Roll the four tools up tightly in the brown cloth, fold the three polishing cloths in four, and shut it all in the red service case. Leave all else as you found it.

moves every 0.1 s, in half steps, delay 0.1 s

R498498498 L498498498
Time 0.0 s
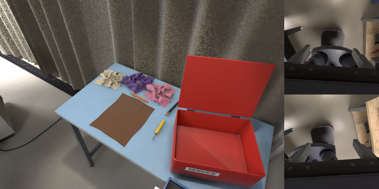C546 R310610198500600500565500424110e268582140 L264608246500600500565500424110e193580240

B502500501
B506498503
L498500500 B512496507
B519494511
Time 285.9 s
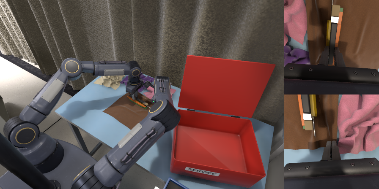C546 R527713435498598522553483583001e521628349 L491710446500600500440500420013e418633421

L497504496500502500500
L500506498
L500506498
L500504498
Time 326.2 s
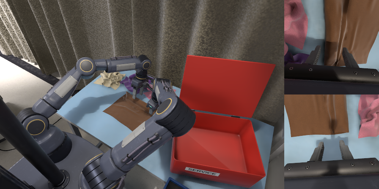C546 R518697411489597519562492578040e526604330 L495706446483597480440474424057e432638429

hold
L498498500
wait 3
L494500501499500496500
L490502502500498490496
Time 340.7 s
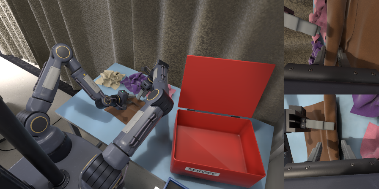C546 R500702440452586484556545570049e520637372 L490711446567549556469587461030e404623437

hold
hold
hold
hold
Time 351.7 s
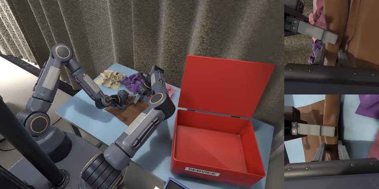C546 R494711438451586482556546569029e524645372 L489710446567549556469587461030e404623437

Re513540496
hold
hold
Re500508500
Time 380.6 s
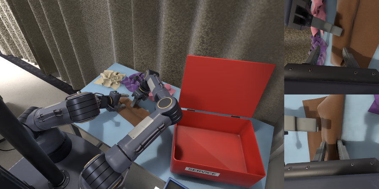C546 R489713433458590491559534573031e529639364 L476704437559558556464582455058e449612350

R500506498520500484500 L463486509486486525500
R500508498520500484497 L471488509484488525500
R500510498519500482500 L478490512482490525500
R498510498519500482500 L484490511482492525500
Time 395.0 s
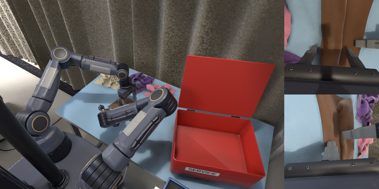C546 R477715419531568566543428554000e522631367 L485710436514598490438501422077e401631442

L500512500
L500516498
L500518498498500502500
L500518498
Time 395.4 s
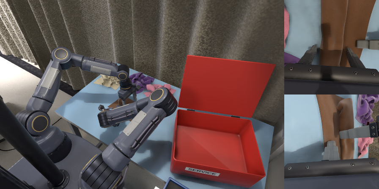C546 R477715419531568566543428554000e522631367 L485713436514598490438501422077e401632442

L502514500
L500508500
L500502498
hold
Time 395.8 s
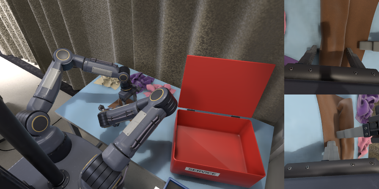C546 R477715419531568566543428554000e522631367 L485716436513599489438499422077e402634442

L500500498
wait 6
L500498500
L502498502
L503498504
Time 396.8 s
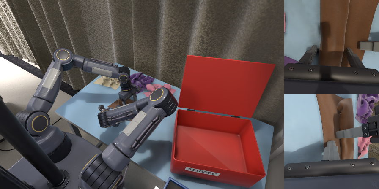C546 R477715419531568566543428554000e522631367 L485716436513599489438499422077e403634442

L505498505
L505498505
L505500505
L505500503
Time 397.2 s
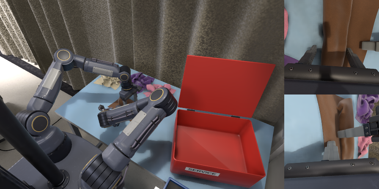C546 R477715419531568566543428554000e522631367 L486716438513599489438499422077e403635442

L505498505
L505498505
L505498505
L505498503
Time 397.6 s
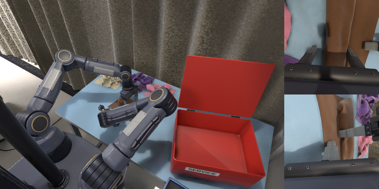C546 R477715419531568566543428554000e522631367 L487716439513599489438499422077e405636442

L505498505
L503500506
L503500506
L505498505
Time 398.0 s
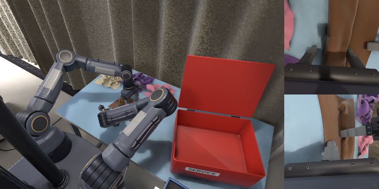C546 R477715419531568566543428554000e522631367 L488716440513599489438499422077e405636442

L505498505502500498500
L505500505
L503500506
L505498505
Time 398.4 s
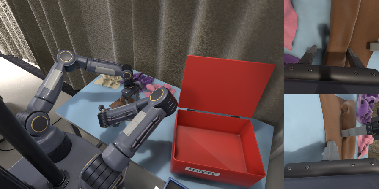C546 R477715419531568566543428554000e522631367 L489716442514598489438500422077e406637442

L505498505
L505500505
L505500505
L503498504
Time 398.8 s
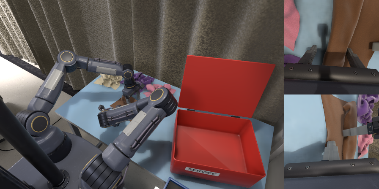C546 R477715419531568566543428554000e522631367 L490716443514598489438500422077e407637442

R500504498 L502498502
hold
hold
hold
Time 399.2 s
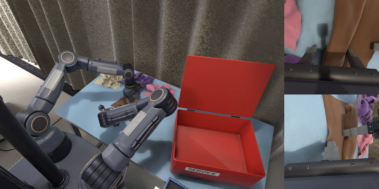C546 R478715419531568567543428554000e522631367 L491716443514598489438500422077e407637442

hold
hold
hold
hold
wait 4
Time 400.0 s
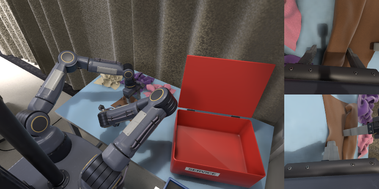C546 R478715419531568567543428554000e522631367 L491716443514598489438500422077e407637442

hold
hold
hold
hold
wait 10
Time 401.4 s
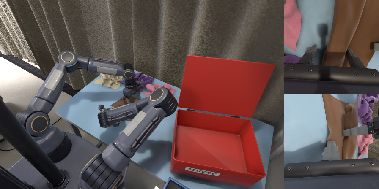C546 R478715419531568567543428554000e522631367 L491716443514598489438500422077e407637442

hold
hold
hold
hold
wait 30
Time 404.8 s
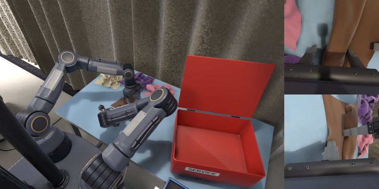C546 R478715419531568567543428554000e522631367 L491716443514598489438500422077e407637442

L497498496
L497498492
L496498489
L493500485
L495500483
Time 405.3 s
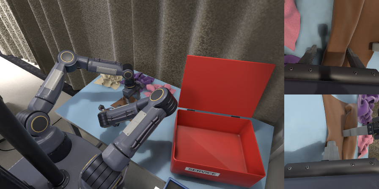C546 R478715419531568567543428554000e522631367 L490716442514598489438500422077e407637442

L497500482
L503498481e506504499
L507498483e510510500
L509498484e512506498
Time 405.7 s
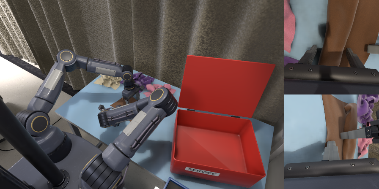C546 R478715419531568567543428554000e522631367 L490716439514598490438501422077e407636442

L509498484
L508500488
L507500491
hold
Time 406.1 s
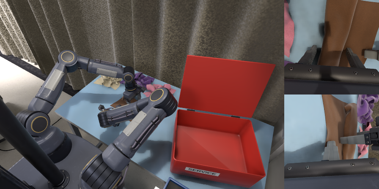C546 R478715419531568567543428554000e522631367 L492716436514598489438500422077e409636441

hold
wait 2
L500498500
L502498502
L503498504
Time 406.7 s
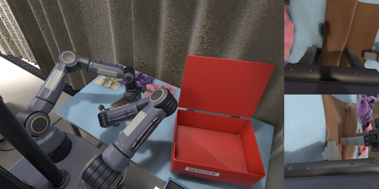C546 R478715419531568567543428554000e522631367 L493716436514598489438500422077e409637441

L503498504500500502500
L503498504
L505500503
L505500505
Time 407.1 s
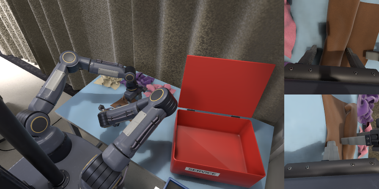C546 R478715419531568567543428554000e522631367 L493716437513599489438500422077e410637441

L505498505
L505498505
L503500504
L503500504
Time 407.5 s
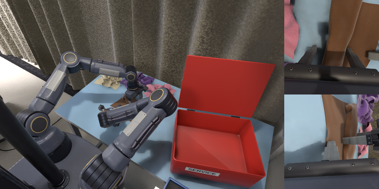C546 R478715419531568567543428554000e522631367 L495716438513599489438500422077e411638441

L503498506
L505498505
L505500505
L505500505
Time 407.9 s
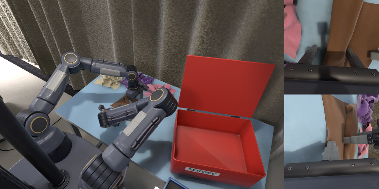C546 R478715419531568567543428554000e522631367 L495716439513599489438500422077e412638441

L503498506500500500500
L503498504
L502500502
hold
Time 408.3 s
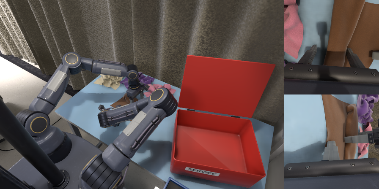C546 R478715419531568567543428554000e522631367 L496716440513599489437499422077e413639441

hold
hold
hold
hold
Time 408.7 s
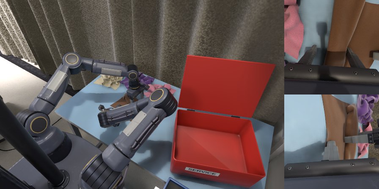C546 R478715419531568567543428554000e522631367 L496716440513599489437499422077e413639441

hold
hold
hold
hold
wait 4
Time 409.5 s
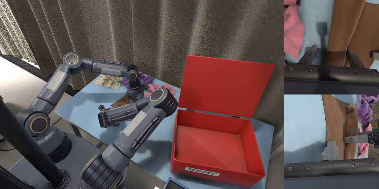C546 R478715419531568567543428554000e522631367 L496716440513599489437499422077e413639441

hold
hold
hold
hold
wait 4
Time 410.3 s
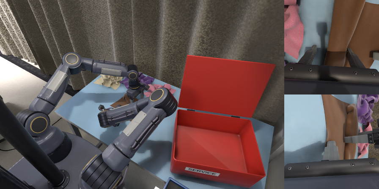C546 R478715419531568567543428554000e522631367 L496716440513599489438499422077e413639441

hold
hold
hold
hold
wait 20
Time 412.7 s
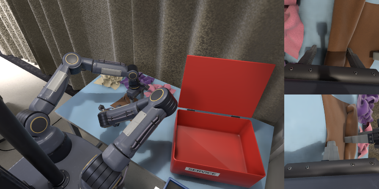C546 R478715419531568567543428554000e522631367 L496716440513599489438499422077e413639441

hold
hold
hold
hold
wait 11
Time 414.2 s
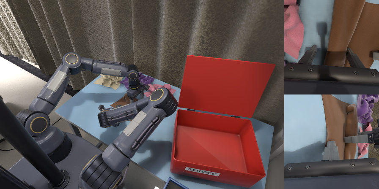C546 R478715419531568567543428554000e522631367 L496716440513599489438499422077e413639441

hold
hold
hold
hold
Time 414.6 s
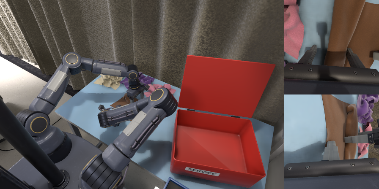C546 R478715419531568567543428554000e522631367 L496716440513599489438499422077e413639441

hold
hold
hold
hold
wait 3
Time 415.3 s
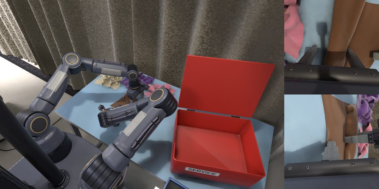C546 R478715419531568567543428554000e522631367 L496716440513599489438499422077e413639441

hold
hold
hold
hold
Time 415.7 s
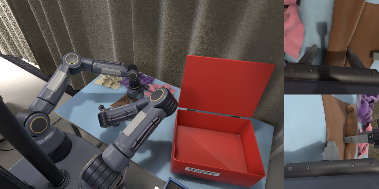C546 R478715419531568567543428554000e522631367 L496716440513599489438499422077e413639441

hold
hold
hold
L502498500500502500500
